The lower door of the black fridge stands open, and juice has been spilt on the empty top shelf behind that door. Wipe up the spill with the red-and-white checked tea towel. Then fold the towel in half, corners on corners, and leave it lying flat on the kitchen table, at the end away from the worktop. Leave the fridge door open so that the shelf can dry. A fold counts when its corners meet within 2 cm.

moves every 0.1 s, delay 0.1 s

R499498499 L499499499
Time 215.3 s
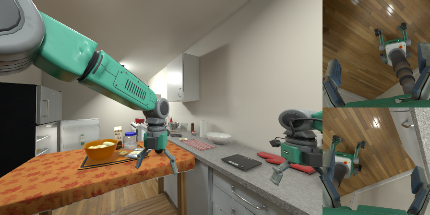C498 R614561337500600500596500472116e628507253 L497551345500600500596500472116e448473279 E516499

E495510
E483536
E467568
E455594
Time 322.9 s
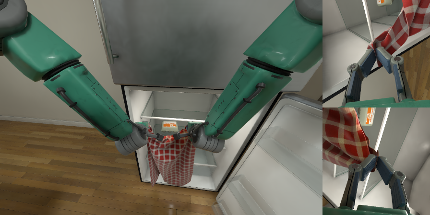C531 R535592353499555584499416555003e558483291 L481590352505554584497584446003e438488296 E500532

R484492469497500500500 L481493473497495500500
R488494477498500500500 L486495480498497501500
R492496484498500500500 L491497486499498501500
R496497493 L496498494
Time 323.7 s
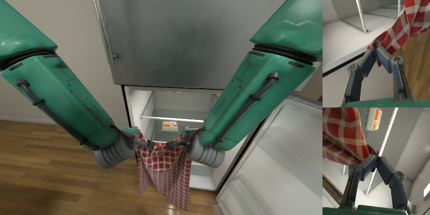C531 R529589340500558581499419558003e555477285 L473588340500557582500582443003e434482292 E500532

hold
R500499500 L501499498
R500499501 L502499498
R500498500
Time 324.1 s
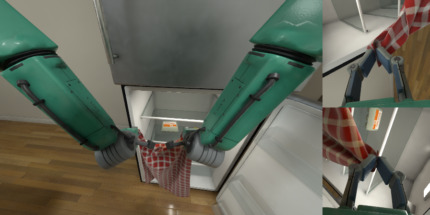C531 R528589341500558581499419558003e555477285 L473588340500557582500582443003e434482292 E500532

R500498499
hold
hold
hold
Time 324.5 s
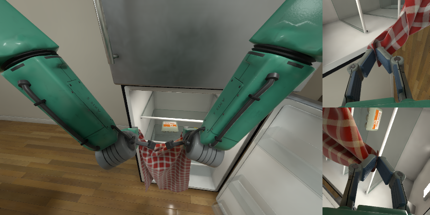C531 R528589341500558581499419558003e555477285 L473588340500557582500582443003e435482292 E500532

hold
hold
hold
B500503500
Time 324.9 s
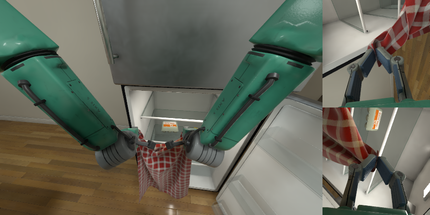C531 R528589341500558581499419558003e555477285 L473588340500557582500582443003e434482292 E500532

B499508500
B498515501
L497498499500500499500 B497522501
B497529501
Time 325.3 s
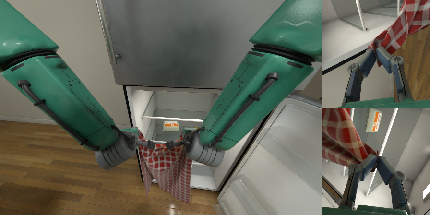C531 R528589341499558581500419558003e554477285 L472588340500557582499582443003e434482292 E500532

B496535501
B495540502
B495544502
B494549502
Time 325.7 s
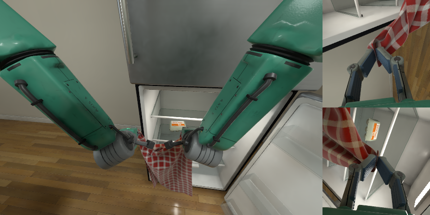C531 R527589341500558581499419558003e555477285 L472588340500558582500582442003e435482292 E500532

B493554502
B493559502
B493562503
B493565503
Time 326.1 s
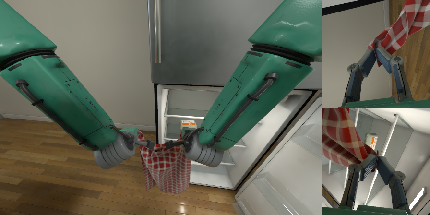C531 R527589341500558581499419558003e556477285 L472588340500557582500582443003e436482293 E500532

B492568503
B492570503
B492571503
B491571503
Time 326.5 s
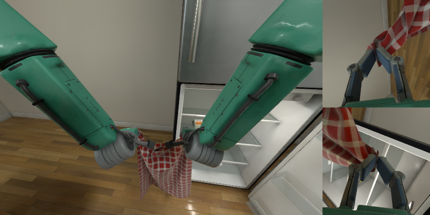C531 R528589341500558581499419558003e557477285 L473588340500557582500582443003e437482293 E500532

B491571503
B492570503
B492569502
B492568502
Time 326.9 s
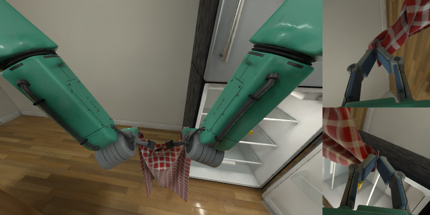C531 R528589341500558581499419558003e558477285 L473588340500557582500582443003e438482293 E500532

B492565503
B492563503
B493559503
B494555502
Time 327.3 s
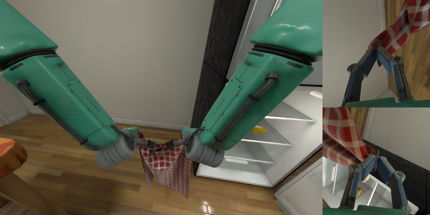C531 R528589341500558581499419558003e558477285 L473588340500557582500582443003e438482292 E500532

B494550502
B495545502
B495539502
B496534501
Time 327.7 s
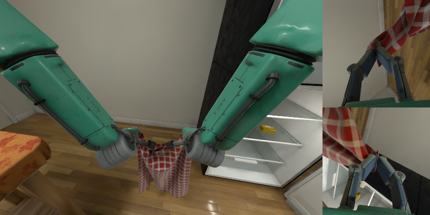C531 R529589341500558581499419558003e558477285 L474588340500557582500582443003e438482292 E500532

B497528501
B498522501
B498516501
B499510500
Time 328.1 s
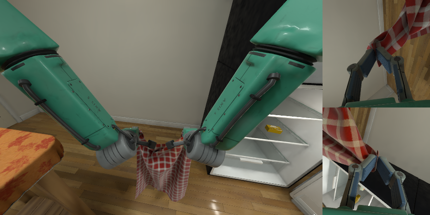C531 R529589341500558581499419558003e557477285 L474588340500557582500582443003e437482292 E500532

hold
hold
hold
hold
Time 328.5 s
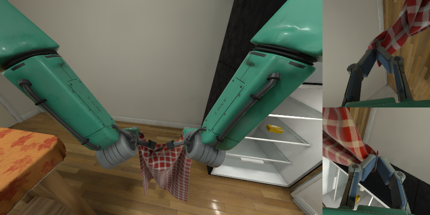C531 R529589341500558581499419558003e556477285 L474588340500557582500582443003e435482292 E500532

hold
hold
hold
hold
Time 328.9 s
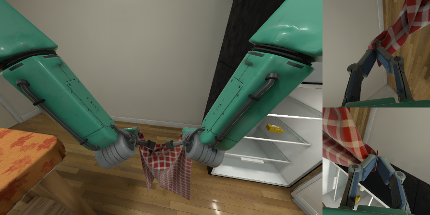C531 R528589341500558581499419558003e554477285 L473588340500557582500582443003e434482292 E500532

hold
hold
B502499502
B507498506
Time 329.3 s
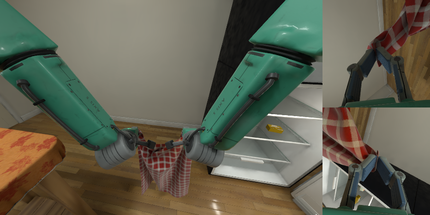C531 R528589341500558581499419558003e555477285 L473588340500557582500582443003e434482292 E500532

B512496510
B518493514
B524491519
B529490524
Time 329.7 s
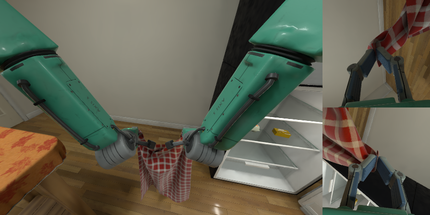C531 R529589341500558581499419558003e555478284 L473588341500557582500582443003e435482292 E500532

B533489528
B539488532
B544486535
B548485539
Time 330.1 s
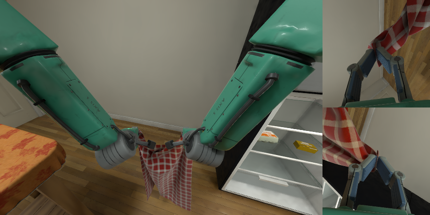C531 R528589341500558581499419558003e555478282 L473588341500557582500582443003e434482291 E500532

B551484542
B556483545
B559482548
B562481551
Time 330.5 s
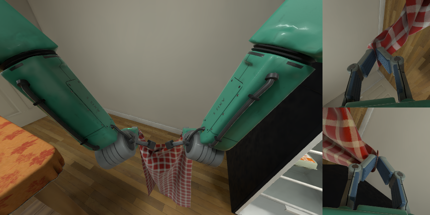C531 R528589341500558581499419558003e554478281 L473588340500557582500582443003e434482290 E500532

B564480552
B566480554
B567480555
B568479556
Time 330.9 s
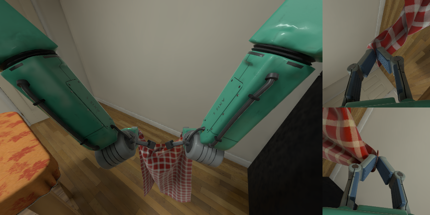C531 R528589341500558581499419558003e554477280 L473588340500557582500582443003e434482290 E500532

B569479556
B570479556
B569479556
B568480556
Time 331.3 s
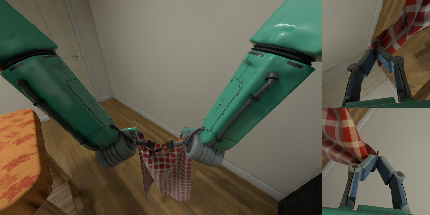C531 R528589341500558581499419558003e554477280 L473588340500557582500582443003e434482290 E500532

B567480554
B565480553
B563481551
B560482549
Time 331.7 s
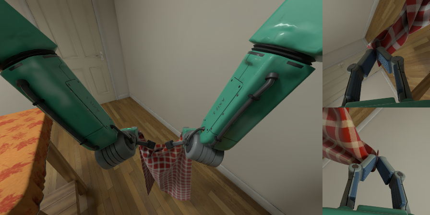C531 R528589341500558581499419558003e554477280 L473588340500558582500582442003e434482290 E500532

B557482547
B554483544
B550484541
B545485537
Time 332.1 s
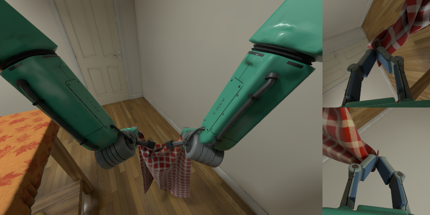C531 R528589341500558581499419558003e554477281 L473588340500558582500582442003e433482290 E500532

B541487534
B537488530
B532490526
B527491522
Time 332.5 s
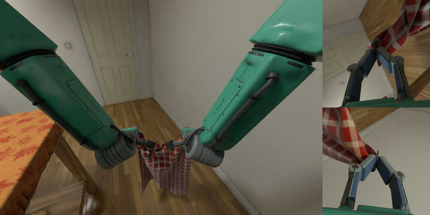C531 R528589340500558581499419558003e554477282 L473588340500558582500582442003e434482291 E500532

B521493517
B515494513
L499498498 B510497508
B505499504
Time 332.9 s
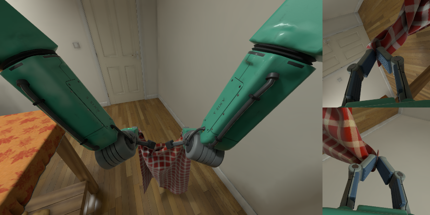C531 R528589340500558581499419558003e554477284 L473588340500558582500582442003e434482291 E500532

hold
hold
hold
hold
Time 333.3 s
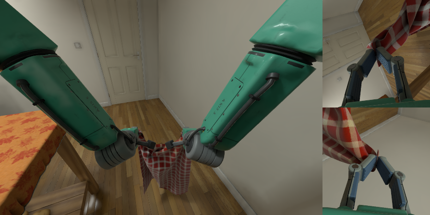C531 R528589341500558581499419558003e555477285 L473588340500557582500582443003e434482292 E500532

hold
hold
hold
hold
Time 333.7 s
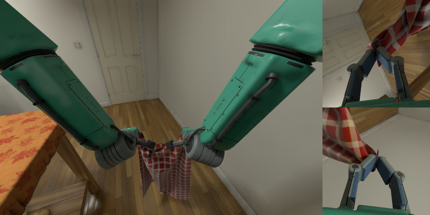C531 R528589341500558581499419558003e555477285 L473588340500557582500582443003e434482292 E500532

hold
hold
hold
R501494499500502502500 L499495499500498498500
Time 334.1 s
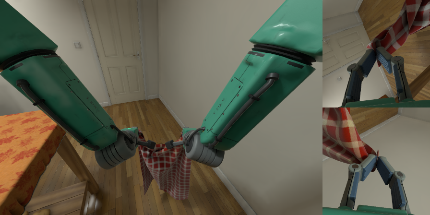C531 R528589341500558581499419558003e555477285 L473588340500558582500582442003e434482292 E500532

R503489499500504505500 L498491499500496494500
R505483498500507510500 L496485498500493490500
R507477498499510514500 L494480499499490487500
R509471499499513517500 L493474499499487483500
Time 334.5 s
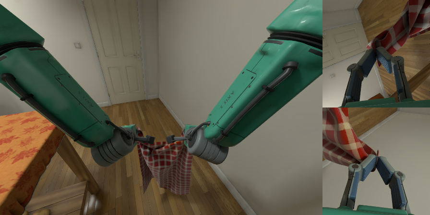C531 R530584340500559581513420558003e559475283 L472584340500558582514581443003e430480291 E500532

R510466499499515519500 L492472498499485481500
R510465498499516520500 L492471499499484480500
R511465498499516520500 L492470499499484480500
R511466499499516520500 L492470499499485480500
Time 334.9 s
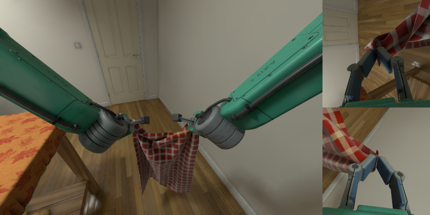C531 R534570340501560580548430552003e575468276 L468572340498560580549570448003e416476286 E500532

R510466499499516520500 L492471499499485480500
R510465499499516520500 L491471499499484480500
R510465499499516520500 L491470500499484480500
R510465498499515520500 L492470499499485480500
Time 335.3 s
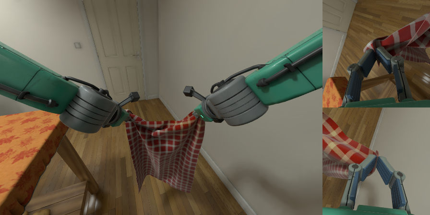C531 R539555340502562578578450537003e589463267 L464560340498562579578550463003e403474278 E500532

R510465499500515520500e538506489 L491471499499485480500
R510465499500516520500e546515499 L492471499500484480500
R511467499499516520500e544520503 L493471500499484480500
R510470500499514518500e534517501 L493474500499486483500
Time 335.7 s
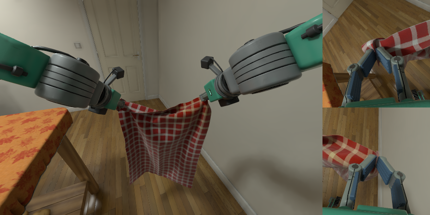C531 R543540340501563577596478517003e606465261 L461547340499563577596522483003e392474271 E500532

R508475499499512515500e522511497 L493478499500489485500
R505481499500508510500e513506498 L495484499500492489500
R503487499500505506500e509505501 L497489499500494493500
R502493499500503504500e505504502 L499494499
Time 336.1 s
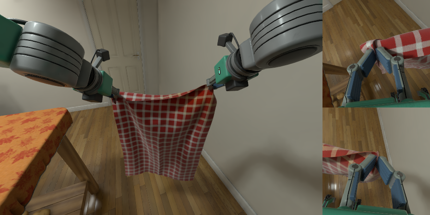C531 R546531340500564577600498502003e617471260 L458539340500564577600502498003e385474267 E500532

hold
hold
hold
hold
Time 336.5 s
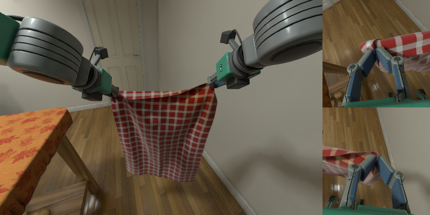C531 R546530340500564577600500500003e618471260 L458539340500564577600500500003e385474266 E500532

hold
B501499502
B502497506
B504494511
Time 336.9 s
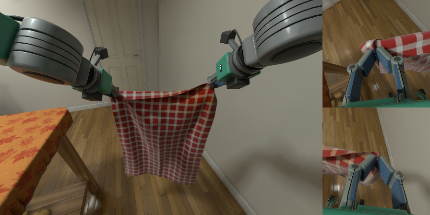C531 R546530340500564577600500500003e618471259 L458539340500564577600500500003e385474267 E500532

B506490517
B508487523
B510484528
B513482534
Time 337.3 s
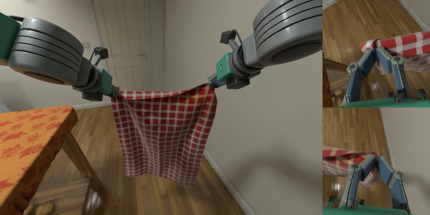C531 R547530340500564577600500500003e619471258 L458539340500564577600500500003e386474267 E500532

B515479540
B516476544
B518474549
B520471554
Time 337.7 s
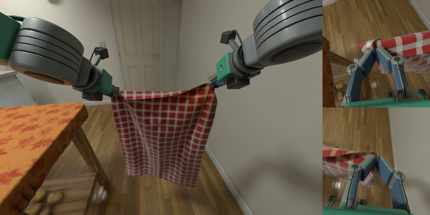C531 R547530340500564577600500500003e618471257 L458539340500564577600500500003e385474268 E500532

B522469558
B523467562
B525465566
B526463569
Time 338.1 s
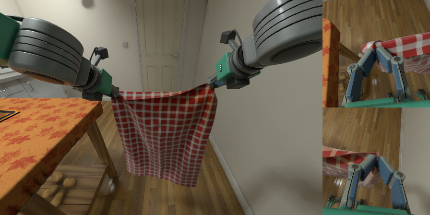C531 R547530340500564576600500500003e618471256 L458539340500564577600500500003e385474268 E500532

B528462572
B529461575
B530459578
B530458579
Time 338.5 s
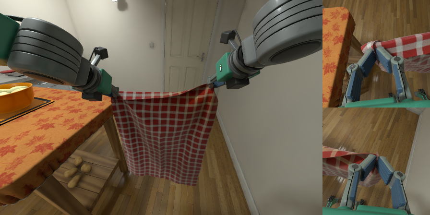C531 R546530340500564576600500500003e617471255 L458539340500564577600500500003e384474268 E500532

B531457581
B532456583
B533456584
B533456585
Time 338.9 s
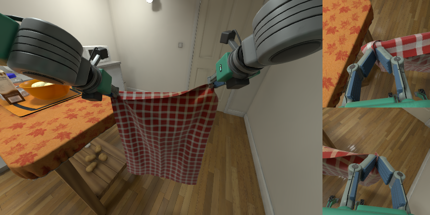C531 R546530340500564577600500500003e617471255 L458539340500564577600500500003e384474269 E500532

B533456585
B533456584
B532456583
B532457582
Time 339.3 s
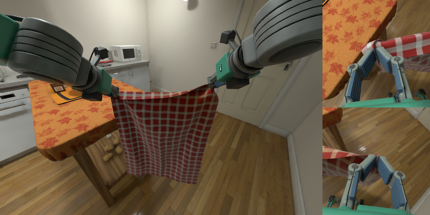C531 R546530340500564577600500500003e617471255 L458539340500564577600500500003e384474269 E500532

B531458581
B530459579
B529459577
B529461574
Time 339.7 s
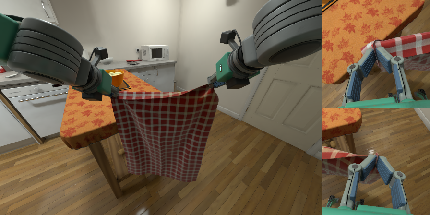C531 R546530340500564576600500500003e616471255 L458539340500564577600500500003e384474268 E500532

B527463571
B526464568
B524466564
B523468560
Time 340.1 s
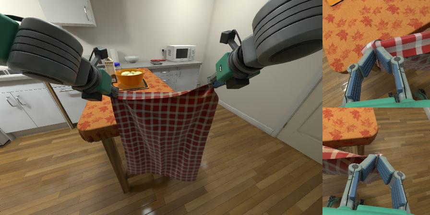C531 R546530340500564576600500500003e618471260 L458539340500564577600500500003e384474266 E500532

B521470556
B519472552
B517475547
B515477542
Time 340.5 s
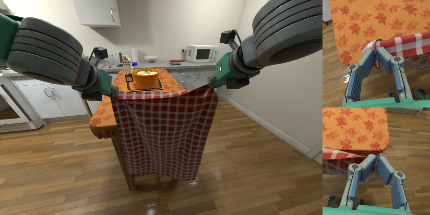C531 R546530340500564576600500500003e617471257 L458539340500564577600500500003e384474267 E500532

B513480537
B512483531
B510486526
B507489521
